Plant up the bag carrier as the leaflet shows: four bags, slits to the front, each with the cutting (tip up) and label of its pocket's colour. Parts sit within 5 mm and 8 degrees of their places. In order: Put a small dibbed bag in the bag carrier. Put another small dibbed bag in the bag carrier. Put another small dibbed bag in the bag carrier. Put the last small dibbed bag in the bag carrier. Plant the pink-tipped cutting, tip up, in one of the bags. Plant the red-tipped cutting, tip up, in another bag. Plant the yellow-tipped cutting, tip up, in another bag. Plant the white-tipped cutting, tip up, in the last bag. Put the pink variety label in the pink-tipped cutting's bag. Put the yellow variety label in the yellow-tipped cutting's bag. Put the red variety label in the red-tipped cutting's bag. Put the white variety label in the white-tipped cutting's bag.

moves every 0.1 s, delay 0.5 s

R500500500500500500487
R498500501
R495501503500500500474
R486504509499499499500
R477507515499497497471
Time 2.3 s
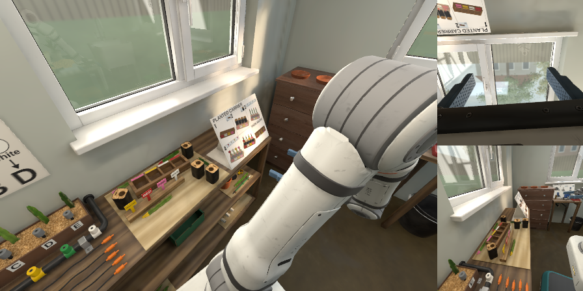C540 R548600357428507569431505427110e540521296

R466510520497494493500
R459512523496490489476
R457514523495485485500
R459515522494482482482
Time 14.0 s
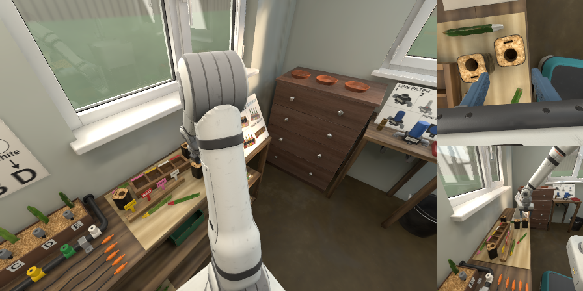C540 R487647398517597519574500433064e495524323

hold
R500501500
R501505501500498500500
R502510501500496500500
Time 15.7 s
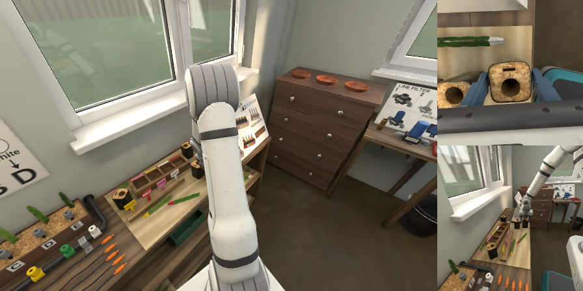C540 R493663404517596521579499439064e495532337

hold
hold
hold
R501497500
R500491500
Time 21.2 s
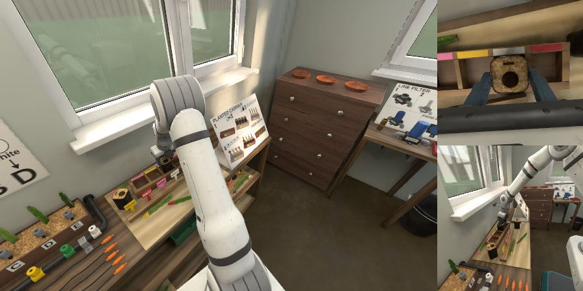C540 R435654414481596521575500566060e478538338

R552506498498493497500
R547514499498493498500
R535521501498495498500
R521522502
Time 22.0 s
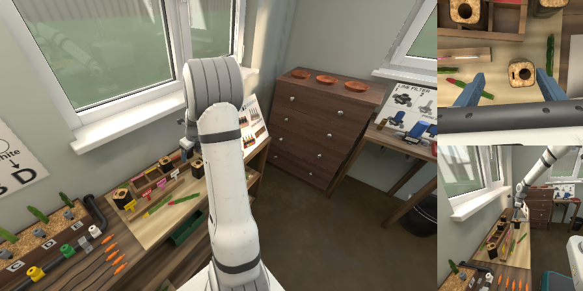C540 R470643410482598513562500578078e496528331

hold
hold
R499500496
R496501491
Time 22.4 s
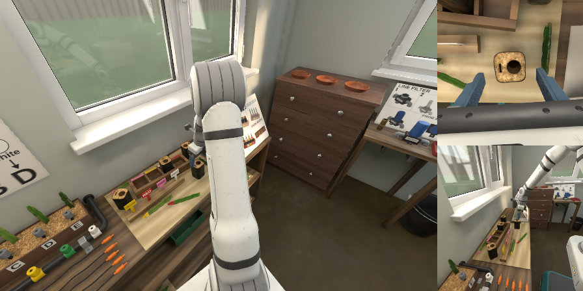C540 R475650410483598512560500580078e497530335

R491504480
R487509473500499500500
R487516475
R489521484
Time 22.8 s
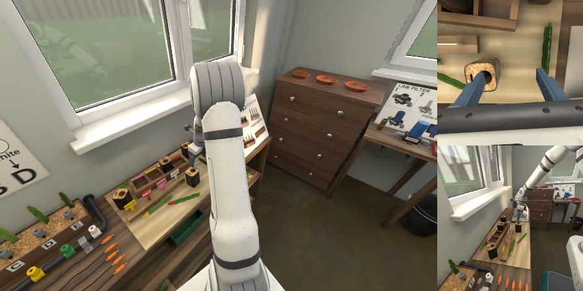C540 R475651410483598512560500580078e497531335

R492522493
R495521498
R497521502
R497520503
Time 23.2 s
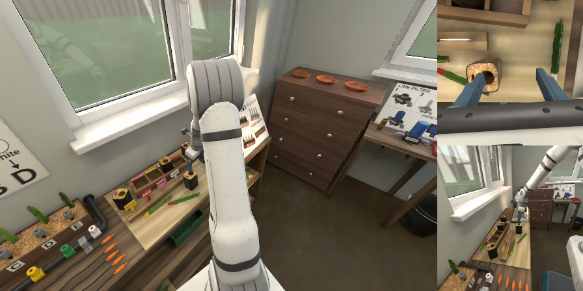C540 R472652403483598512560500580078e496529332

hold
R498515503
hold
hold
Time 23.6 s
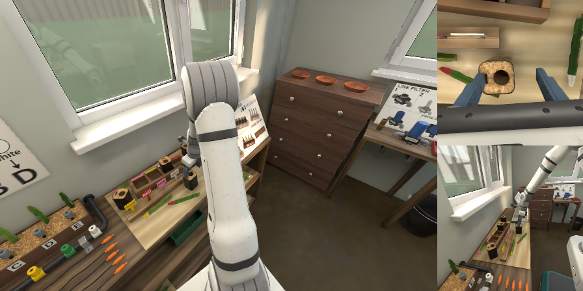C540 R468657399482598511559501581078e493530335

R499510502
R500504501
R502493500
R504482499
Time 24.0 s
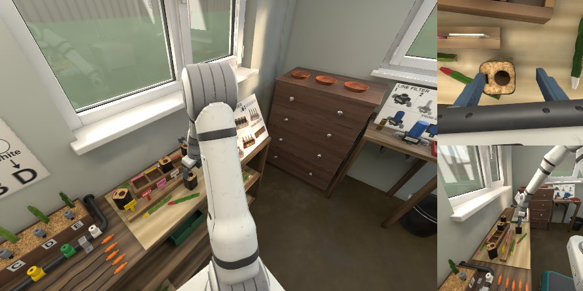C540 R468659400481598509559504581078e493531336

R506472497
R506470496
R504477498
R503485499
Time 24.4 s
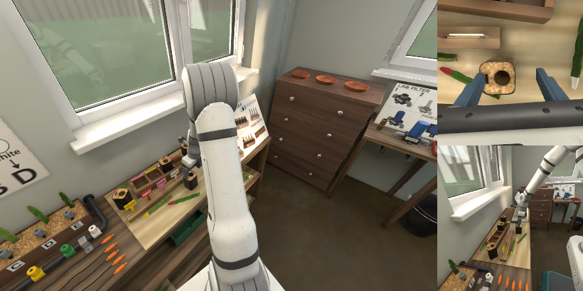C540 R468659399481598509559504581078e494531335

R502492500
hold
hold
hold
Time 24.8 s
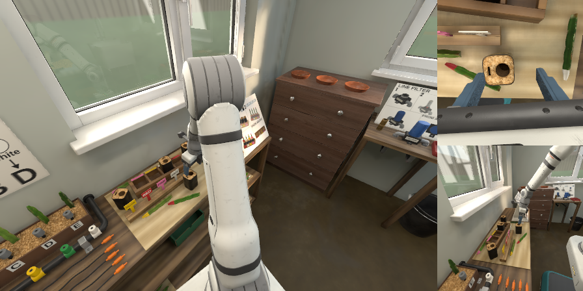C540 R470650398483598512559501580078e496526327

R498503498
R496507496
R493516492500501500500
R490524490
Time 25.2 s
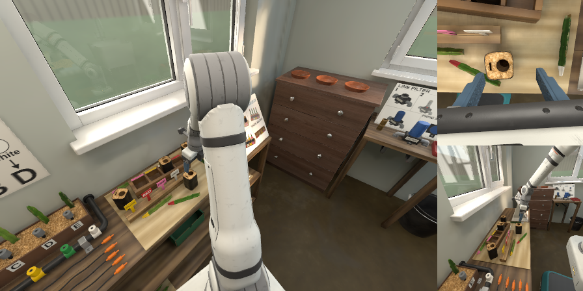C540 R471646397483598512559500580078e497525324

R490528492
R493527498
R496523500
R497517501
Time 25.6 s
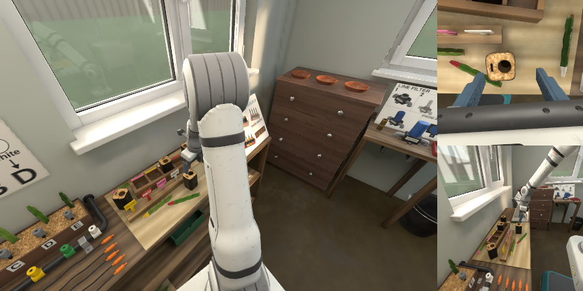C540 R470647397483598512560500580078e496525325

R498511501
R499507501
R499503501
hold
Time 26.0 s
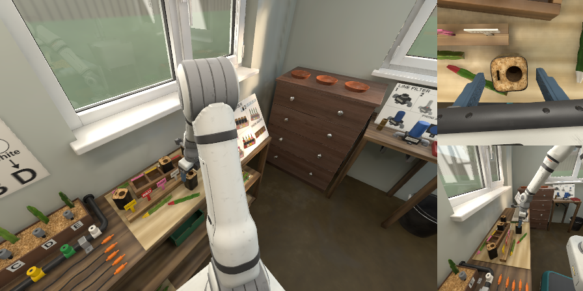C540 R467658394484598512560500580078e493528330

hold
hold
R500500500500500500466
hold
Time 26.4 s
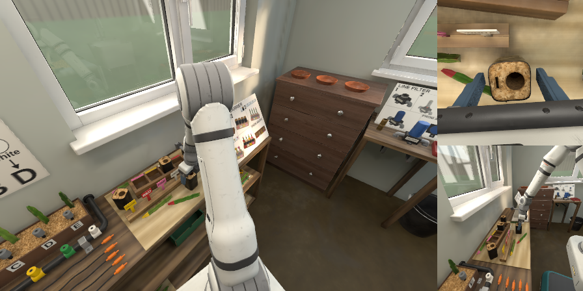C540 R466663395483598512560500580078e491531334

hold
hold
hold
hold
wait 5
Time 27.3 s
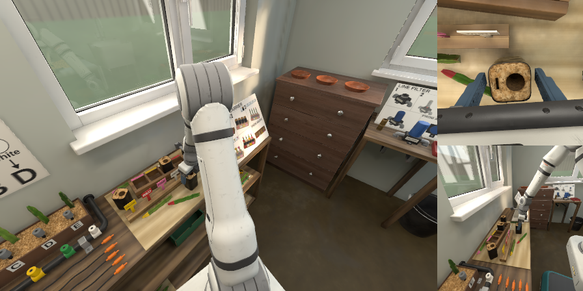C540 R466663395483598512560500580069e491531334

hold
R501497500500500500494
R500492500
R500481501500503500500
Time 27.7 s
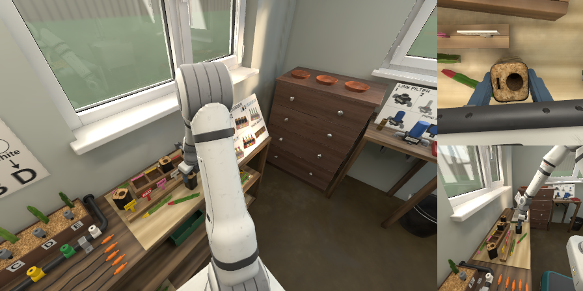C540 R466663395483598512560500580050e491531334

R499471501500507500500
R498465504500514500500
R497465506500520500500
R496469509500524500500
R495473510500526500500
R493477512500527500500
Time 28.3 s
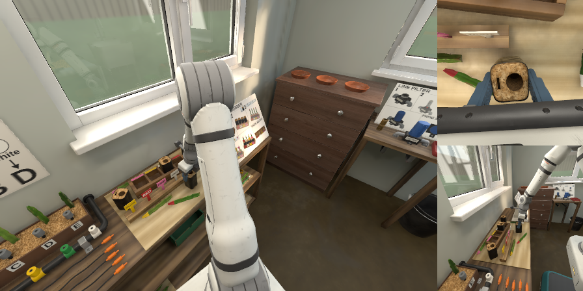C540 R466661395484598512560500580050e492529332

R492480514500527500500
R490483516500526501500
R489486518500527501500
R489489519500527500500
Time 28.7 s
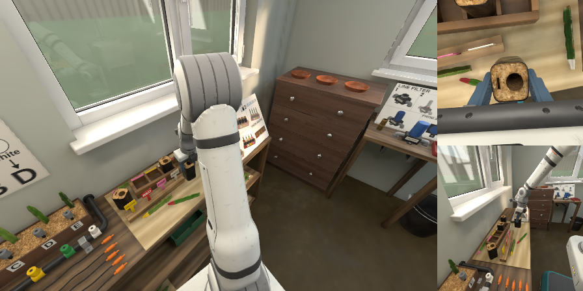C540 R465647397487598516576500565050e493525323

R488493520500527500500
R487497521500527500500
R487501521500527500500
R487504521500527500500
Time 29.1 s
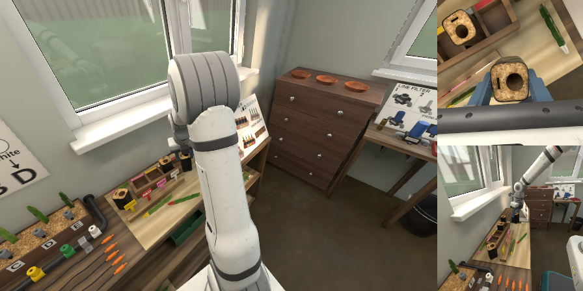C540 R462637403495598520596500528050e492524322

R488506521501528500500
R488509520501528500500
R488513518500527501500
R489518517500525501500
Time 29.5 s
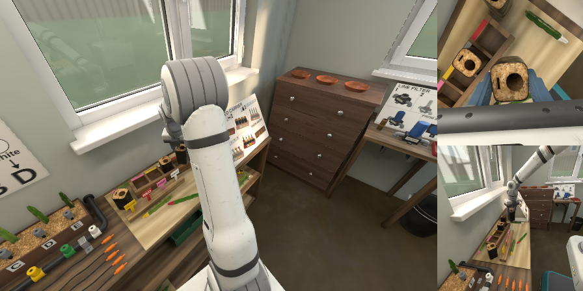C540 R457634411503598520599499490050e487528327

R490521517500523500500
R492522513500516500500
R494521508500509500500
R498514503
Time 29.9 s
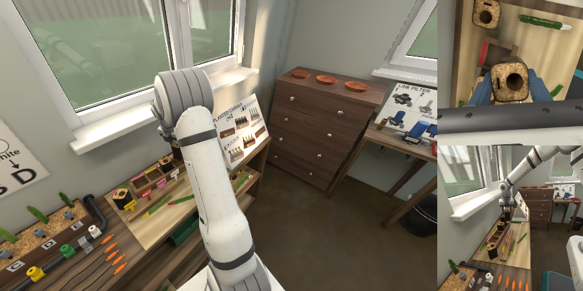C540 R452637420511598518588499452050e481535336

R499508500501501500500
hold
hold
R500499500
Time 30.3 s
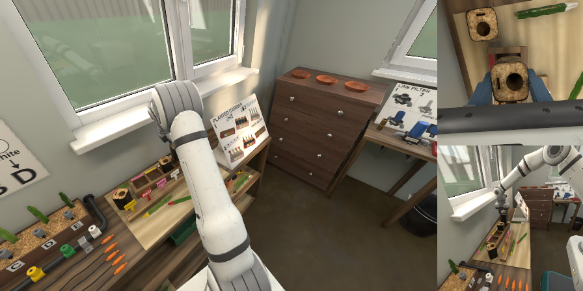C540 R448644426516598513570499429050e475544345

hold
R500500500
R500502500
R500505500
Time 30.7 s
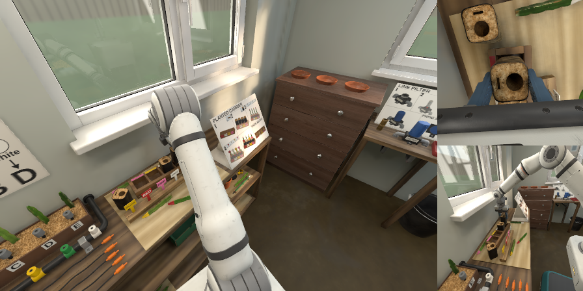C540 R447650427516598513566499425050e474546347

R500513500
R500519500
R501520500
R500517500
R500511500
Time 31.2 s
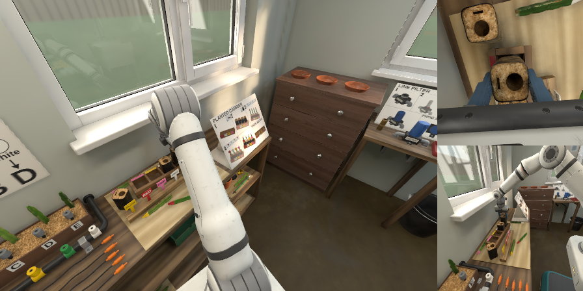C540 R447650427516598513566499425050e474546347

R500507500500500500510
R500502500500500500508
hold
hold
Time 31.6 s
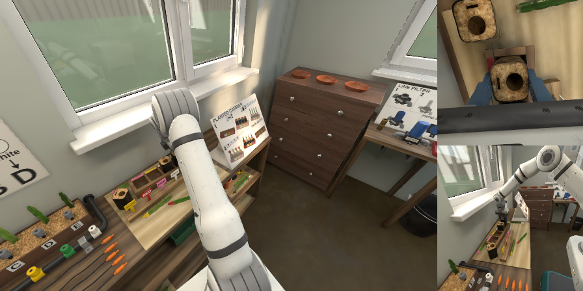C540 R447657427516598513566499425050e473549349

hold
hold
hold
hold
R500495499
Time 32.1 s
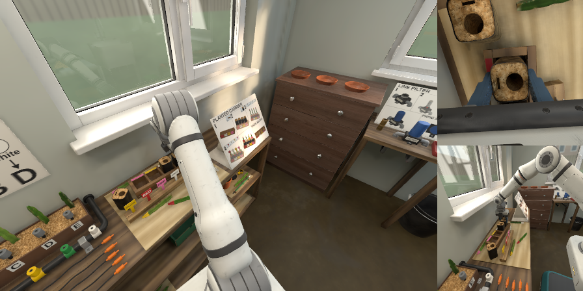C540 R447660427516598513566499425050e472551350

R499489499
R498476501
R500467506500499500513
R507469524500496500500
R515481541500494500520
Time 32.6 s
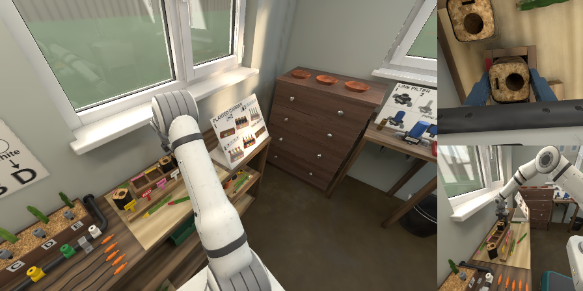C540 R447660427516598513566499425058e472551350

R518497546499494500500
R516506538500494500500
R510510523
R506510512
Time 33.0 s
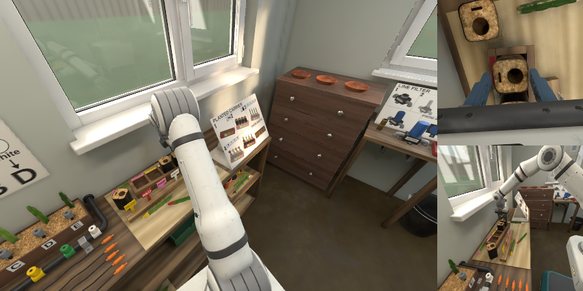C540 R447654428516598513566499425058e474548348

hold
hold
R500500499
hold
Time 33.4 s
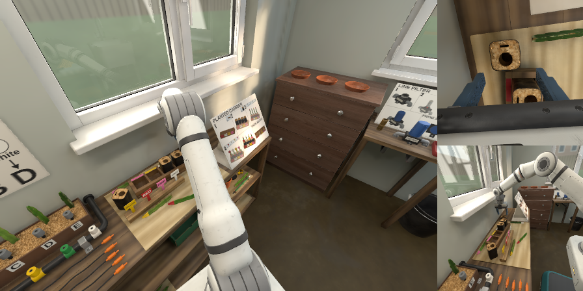C540 R453648444515598514573499431078e477555356

R500501500
R500504501
R501510502
R502517503
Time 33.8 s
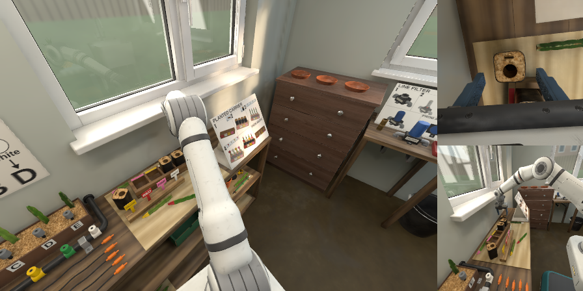C540 R455650447515598515573499432078e477557358

R503521504
R503521504
R503518503
R502512502
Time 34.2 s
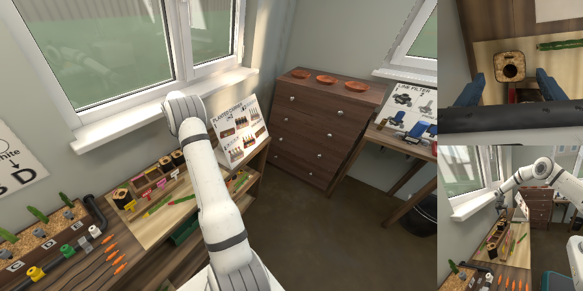C540 R455651447515598515573499432078e477558358

R502508501
hold
hold
hold
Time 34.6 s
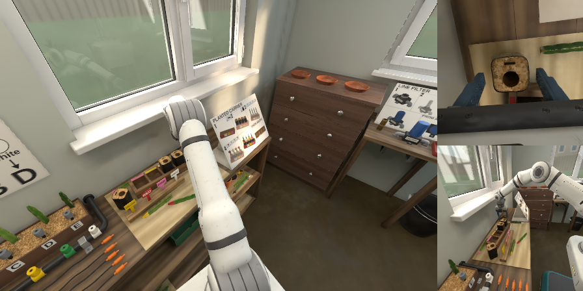C540 R456659448515598515573499432078e477562361

hold
R500500500499500500466
hold
hold
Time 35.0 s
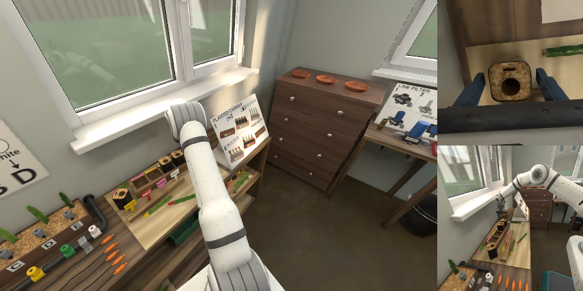C540 R456663449515598515573499432078e477564362

hold
hold
hold
hold
hold
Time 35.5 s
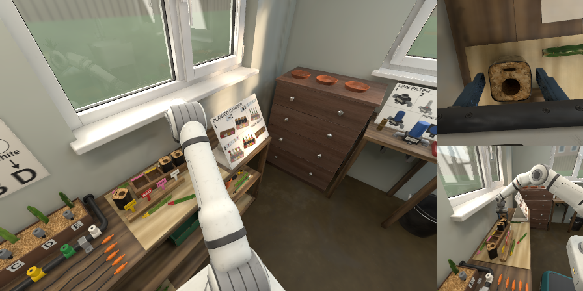C540 R456663449515598514573499432075e477564363

hold
R500500500501500500494
hold
hold
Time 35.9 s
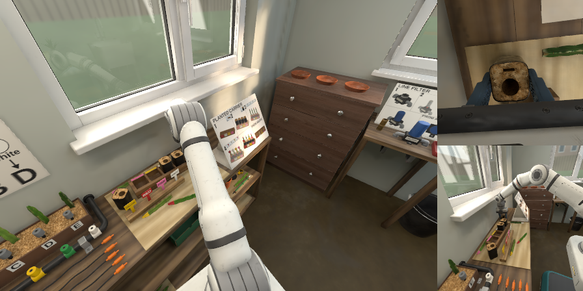C540 R456663449515598514573499432052e477564363

hold
hold
hold
R500497500
R500492500
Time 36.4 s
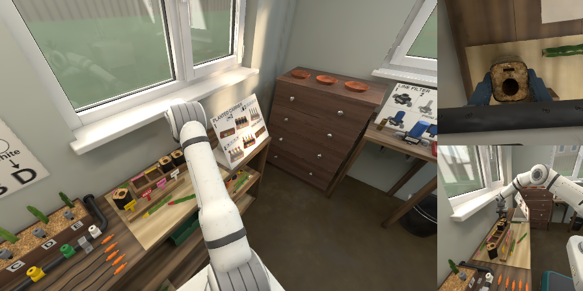C540 R456663449515598514573499432050e476564362

R501481498501500501500
R503470496502498501500
R505459491502495501500
R505454487502491502500
R498456484502484502500
R490462482503478502500
R482471481503475501500
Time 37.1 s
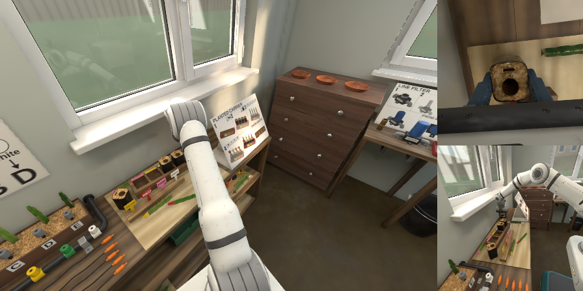C540 R456660449514598515573500432050e477562361

R478478479502475500500
R474485477501474500500
R471488474501474500500
R471491471501475499500
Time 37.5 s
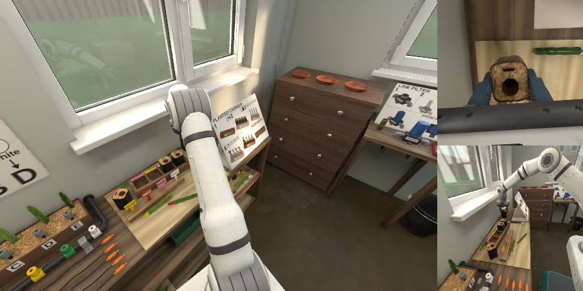C540 R457643444509598520582504442050e481548352

R470494469501475499500
R470497469501475499500
R471499469501475499500
R472503469502475498500
